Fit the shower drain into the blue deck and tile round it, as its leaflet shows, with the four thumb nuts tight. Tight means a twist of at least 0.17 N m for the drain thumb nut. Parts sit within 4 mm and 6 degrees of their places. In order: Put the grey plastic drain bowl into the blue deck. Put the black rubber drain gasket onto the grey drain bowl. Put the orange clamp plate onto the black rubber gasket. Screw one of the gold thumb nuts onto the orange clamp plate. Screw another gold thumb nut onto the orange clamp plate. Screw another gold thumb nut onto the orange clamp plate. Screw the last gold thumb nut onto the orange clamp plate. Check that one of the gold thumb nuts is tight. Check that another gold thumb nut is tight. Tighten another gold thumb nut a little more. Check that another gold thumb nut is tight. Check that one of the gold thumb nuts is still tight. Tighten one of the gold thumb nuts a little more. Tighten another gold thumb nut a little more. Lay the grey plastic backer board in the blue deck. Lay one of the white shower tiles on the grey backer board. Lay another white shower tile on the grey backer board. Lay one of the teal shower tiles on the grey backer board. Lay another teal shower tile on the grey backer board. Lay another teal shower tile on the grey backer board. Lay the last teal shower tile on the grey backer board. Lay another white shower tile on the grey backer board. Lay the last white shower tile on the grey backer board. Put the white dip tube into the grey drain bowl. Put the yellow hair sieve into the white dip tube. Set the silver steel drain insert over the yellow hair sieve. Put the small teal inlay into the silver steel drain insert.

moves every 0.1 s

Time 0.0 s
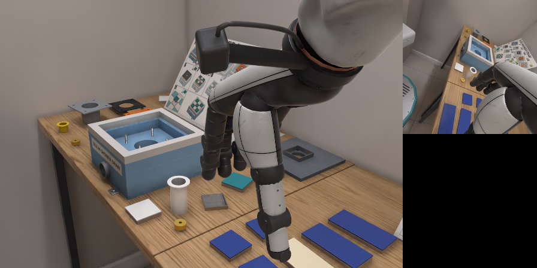C524 R513563344500600500464500593137t521485675i530648677m506649678r482650673l460647646e431473334

R499499501
B504501495
B515504484
B529508469
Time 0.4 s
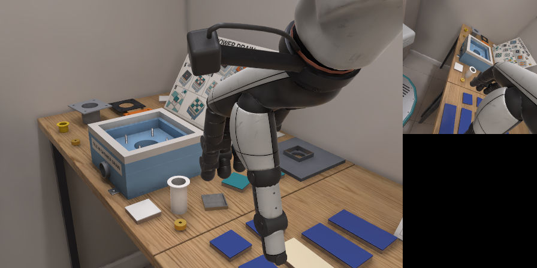C524 R511563343499600501468499595137t521484675i530648677m506649678r482650673l460647646e429473336

B542511456
B552512445
B557513439
B556513439
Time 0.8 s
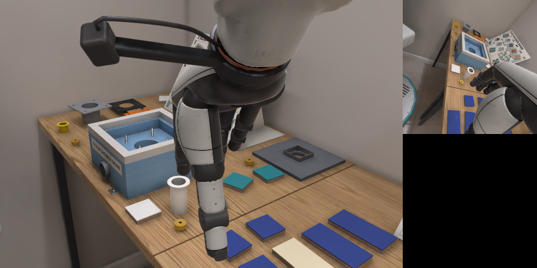C524 R501563345500600501481499598137t521484675i530648677m506649678r482650673l460647646e419473349

B552512444
B544511452
B531508466
B517505481
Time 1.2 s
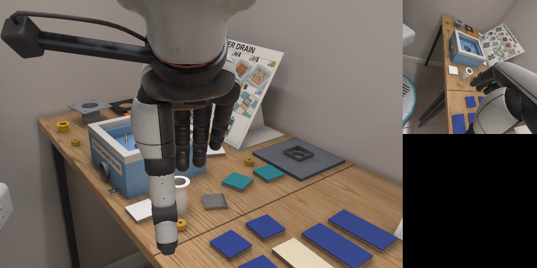C524 R491563347500600500495500600137t521484675i530648677m506649678r482650673l460647646e411473363

hold
hold
hold
hold
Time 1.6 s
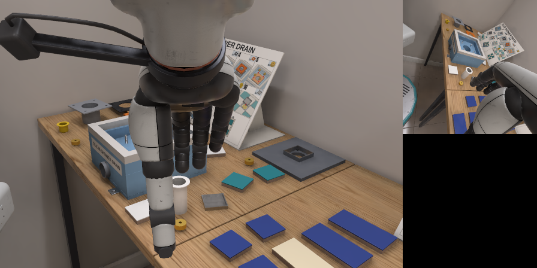C524 R491563346500600501497499600137t521484675i530648677m506649678r482650673l460647646e410473364

hold
R499501501
R499508501e500508500
R499516501e500517500
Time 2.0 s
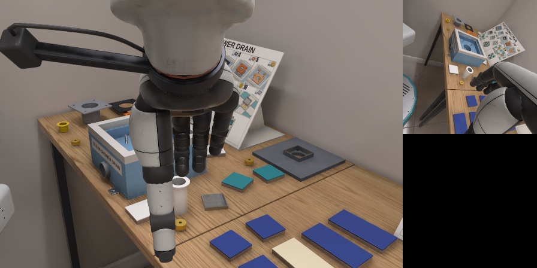C524 R491564346500600500497500600137t521484675i530648677m506649678r482650673l460647646e410474364

R499522502e500522500
R499526501e501522500
R499524501e501521500
R499520501e500521500
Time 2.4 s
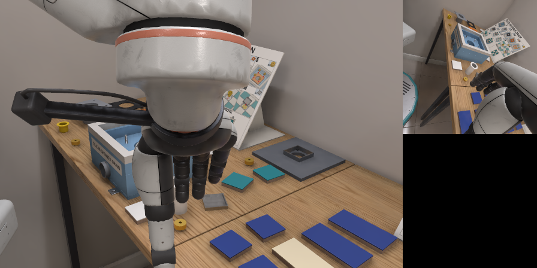C524 R491576346500600501497499600137t521484675i530648677m506649678r482650673l460647646e411484364

R499518501e499520501
R499517501e499520501
R499512501e499519501
hold
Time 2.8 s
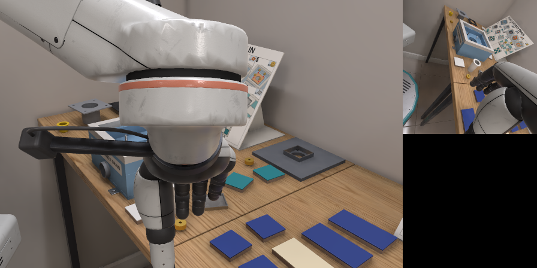C524 R491583346500600501497499600137t521484675i530648677m506649678r482650673l460647646e410492364

hold
hold
hold
hold
hold
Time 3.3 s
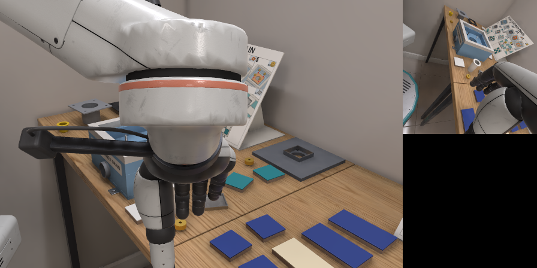C524 R491583346500600500497500600137t521484675i530648677m506649678r482650673l460647646e410493364

Ri498500500m500486500r500495501
Ri495500500m500451489r500467498l502482507
Ri493500499m502422457r502419471l506440504
Ri494500499m503432436r503416436l510412472
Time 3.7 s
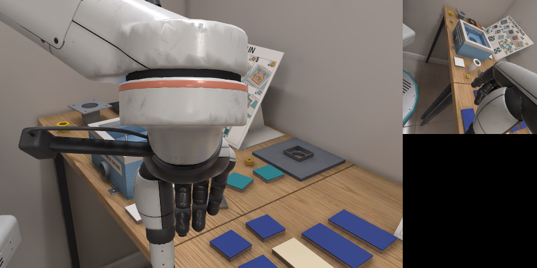C524 R491583346500600500497500600109t521485675i524648677m506582652r484588659l464605654e410493364

Rm503464446r503447427l508431436
Rm501491474r501486451l503469439
Rm500497490r501500482l501497468
Rm500500493r500501495l500503492
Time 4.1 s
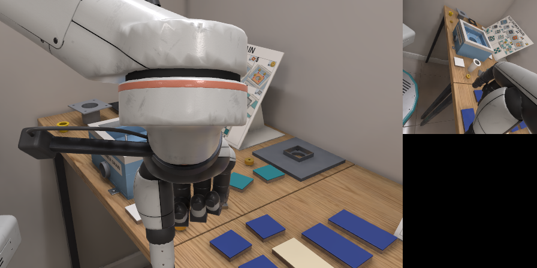C524 R491583346500600501497499600099t521484675i522648676m508561610r486557596l469554589e410493364

Rl501501496
Rr500500498l501500497
Rl501500498
Rl500500499
R499498502t500503501i499490502
R499490504t500508501i500489502
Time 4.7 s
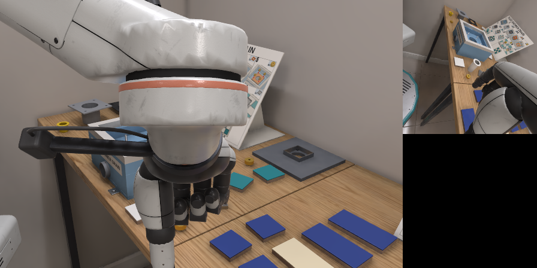C524 R491582346500600501497499600099t521485675i522646676m508562605r486557594l469555585e410493364

R497483509500501500500t500507502i500494502
R493485525500503500500t500510503i500487502m501499498r500500499l501500498
R489491543500504500500t500502500i500498500m500499500r500500501l501500499
R486496553500504500500t500502499r500500501
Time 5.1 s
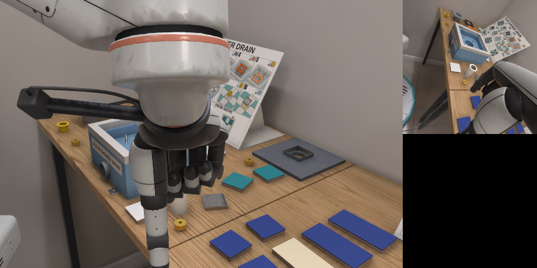C524 R488577357500600500500500600081t521494678i521631679m509562604r486557593l470555584e403489370

R485500554500504500500t500499499m500500501r500500501
R486503553501504499500
R486503553501505499500t500501499i500501500
R486503554501505500500t500508502i500490502m500500498r500500498l500500499
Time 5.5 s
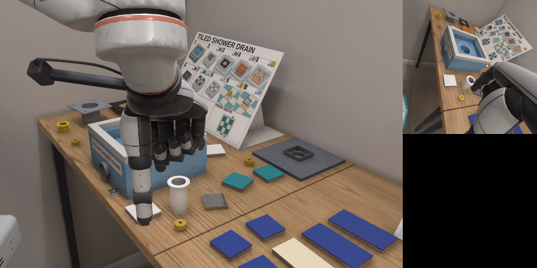C524 R482578379500600499507501600084t521494677i522637678m509561605r486557594l470555584e390486379

R486502553501505500500t500500499i500501500m500501500r500501500l500500501
R486502554502506499500t500503500i500496500l501500500
R486503553502506499500t500509501i500492501m500500497r500501497l501501497
R486503552502506499500t500499499i500503499m500500501r500499500l501500500
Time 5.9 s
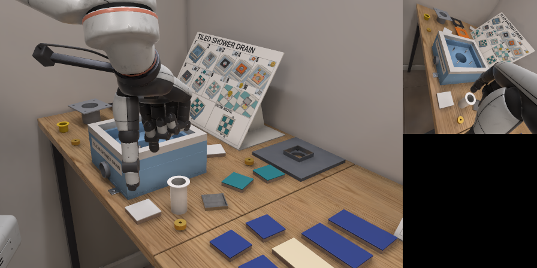C524 R475579402500600499515501599076t522499677i522631679m509562604r486558593l470556584e377485382

R487503553502507500500r500499501l500500501
R486502553502507500500
R486503554502507499500t500497500
R485502553502507499500
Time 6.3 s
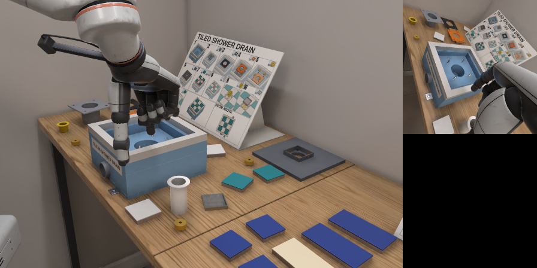C524 R469581425499600499526501597082t521496676i521637678m509562606r486557594l470556585e367486381

R485502552502507499500
R484502552502507499500
R482503552502507499500
R481502552502507499500
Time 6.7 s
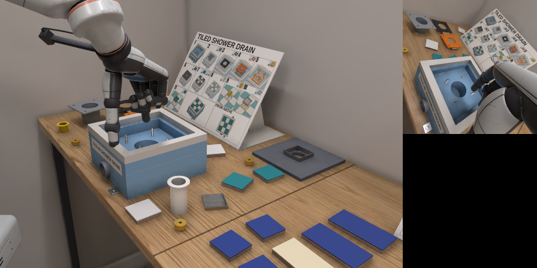C524 R461582447499600499536502593083t521496677i521637678m509562606r486557594l470556585e364487375

R480502551502507499500
R479503551502507499500
R478503550502507499500
R477502550502507499500
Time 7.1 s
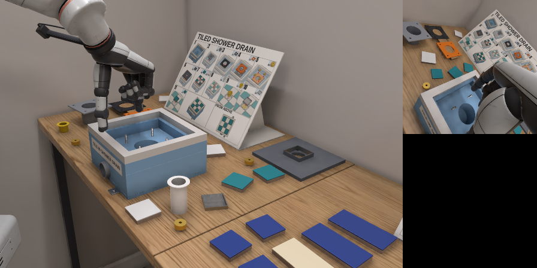C524 R452584469500600498546501589083t521496677i521637678m509562606r486557594l470556585e368486372

R477502547502506500500
R486501529
R495500512
hold
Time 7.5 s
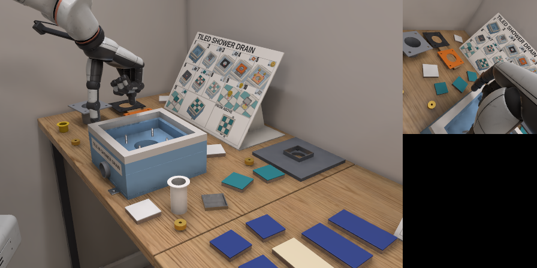C524 R445585482500600499550501586083t522496677i521637678m509562606r486557594l470556585e373486374

R500500500502500500500
hold
hold
hold
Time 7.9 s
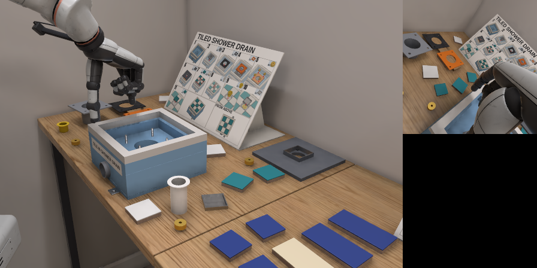C524 R445585482500600501550499587083t522496677i521637678m509562606r486557594l470556585e372486373

R499499501
R499497505501500500500
R499495512503499500500
R498493518505497499500
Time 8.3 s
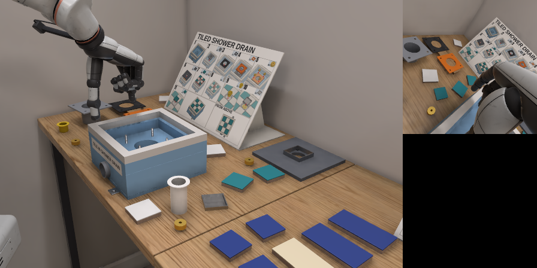C524 R445583486500600504549497587083t522496677i521637678m509562606r486557594l470556585e373486374

R497491524507497499500
R497488529509497499500
R497485534510497499500
R496482538511497498500
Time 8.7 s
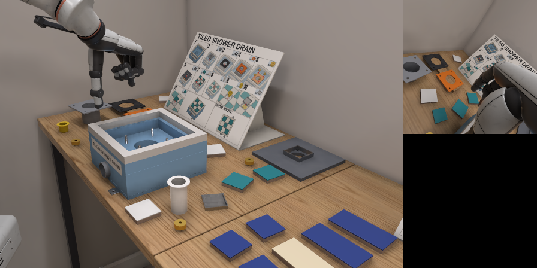C524 R443578500501599516545485588083t522496677i521637678m509562606r486557594l470556585e376485377

R497480541512498497500
R497479542513499497500
R498477543513500497500
R499476544513501497500
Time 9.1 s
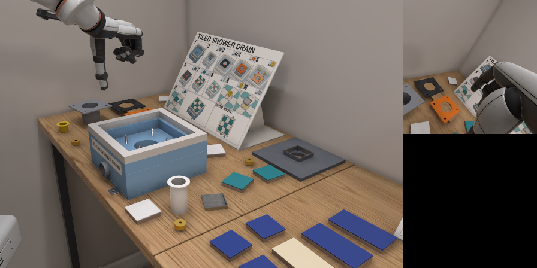C524 R442569519505595532543469585083t522496677i521637678m509562606r486557594l470556585e379485382

R500476544513502496500
R501477541512504496500
R501479538511506496500
R501482536509507497500
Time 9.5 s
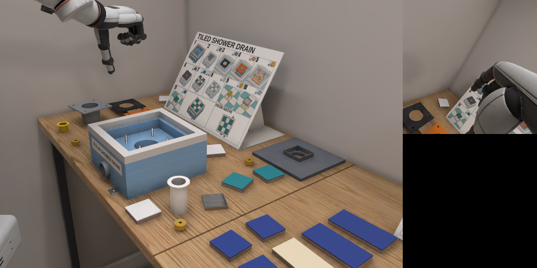C524 R443561537512588546546454576083t522496677i521637678m509562606r486557594l470556585e383486390

R501486532506508497500
R500490529504509498500
R497498523501510500500
R495505519498510501500
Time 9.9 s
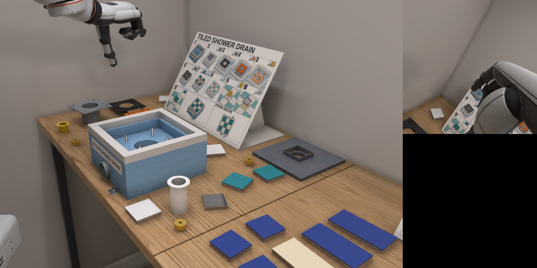C524 R443560548519587546555452568083t522496677i521637678m509562606r486557594l470556585e385487399

R492511515496509501500
R489517512494508502500
R485521508492507504500
R481524504491506505500
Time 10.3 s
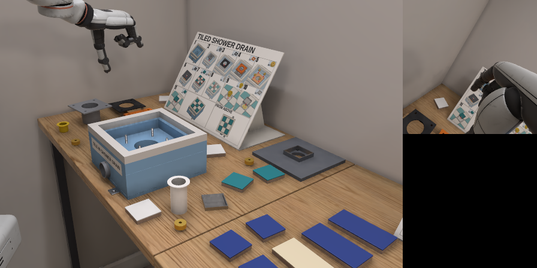C524 R438568552520592534565462566083t522496677i521637678m509562606r486557594l470556585e385489408

R477525502490504505500
R473526500489503506500
R471526498489502507500
R470525497489501507500
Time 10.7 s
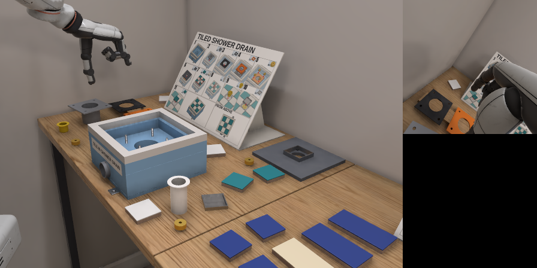C524 R426581551513598518571478567083t522496677i521637678m509562606r486557594l470556585e384492415

R471522497490500507500
R472519496491499507500
R475515495492499506500
R478512496493499505500
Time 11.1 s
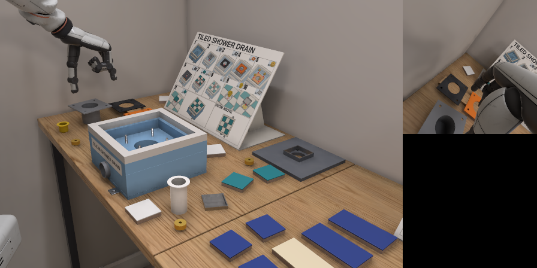C524 R415588549505600506572492569083t522496677i521637678m509562606r486557594l470556585e382494420

R483509497495499505500
R489506497497499504500
R493503497498499502500
hold
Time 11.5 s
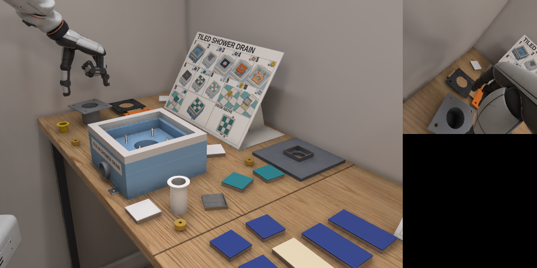C524 R409592548500600500571500570083t522496677i521637678m509562606r486557594l470556585e382495422

hold
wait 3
R501498499
hold
hold
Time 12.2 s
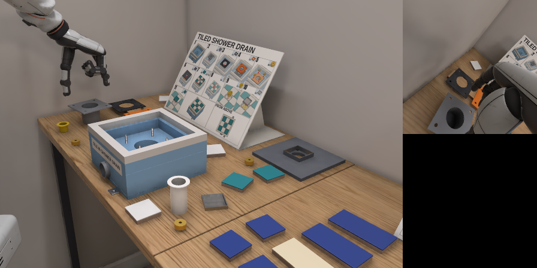C524 R409591548500600500571500571083t522496677i521637678m509562606r486557594l470556585e382495422

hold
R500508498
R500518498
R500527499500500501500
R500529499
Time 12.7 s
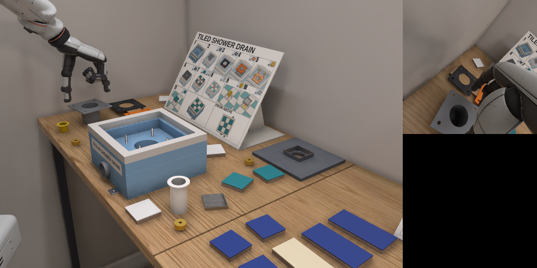C524 R409599547500600500571500571083t522496677i521637678m509562606r486557594l470556585e382496424

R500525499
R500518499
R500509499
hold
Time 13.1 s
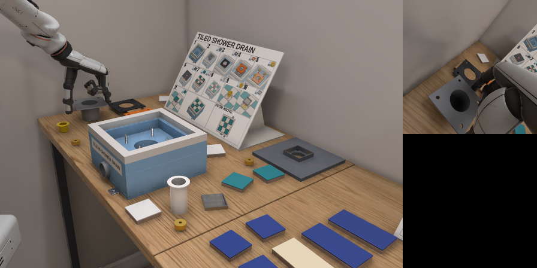C524 R409607547499600500571501571083t522496677i521637678m509562606r486557594l470556585e382497427

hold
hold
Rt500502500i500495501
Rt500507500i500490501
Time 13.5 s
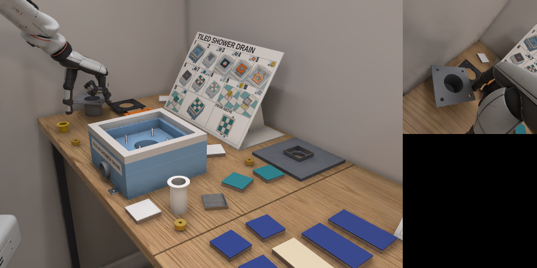C524 R409607547499600500571500571082t522496677i521637678m509562606r486557594l470556585e382497427

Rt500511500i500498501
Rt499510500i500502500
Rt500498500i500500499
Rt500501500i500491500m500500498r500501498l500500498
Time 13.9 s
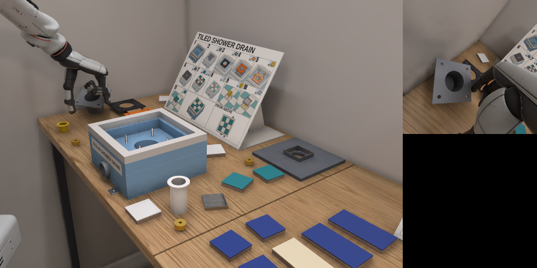C524 R409607547499600500571500571071t521506677i521634678m509562606r486557594l470556585e382497427

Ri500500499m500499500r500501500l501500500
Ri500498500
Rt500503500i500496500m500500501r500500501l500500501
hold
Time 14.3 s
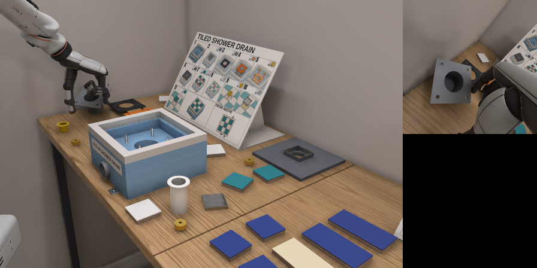C524 R409607547499600500571500571067t522507677i521629678m509561606r486558594l470556585e382497427

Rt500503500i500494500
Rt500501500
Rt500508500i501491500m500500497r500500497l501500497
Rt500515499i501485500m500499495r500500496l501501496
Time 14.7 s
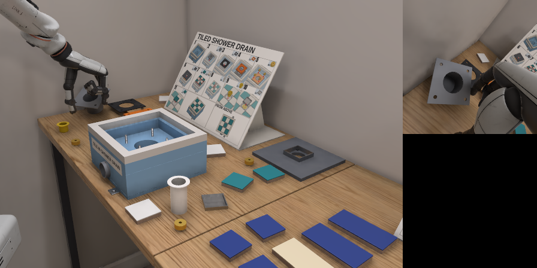C524 R409607547499600500571500571061t522510677i521622678m509562605r486557593l470556584e382497427

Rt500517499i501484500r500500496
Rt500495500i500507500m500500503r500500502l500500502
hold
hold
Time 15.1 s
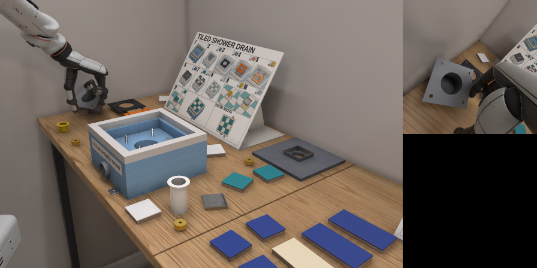C524 R409607547499600500571500571054t522515677i522619678m509561605r486557593l470556583e382497427

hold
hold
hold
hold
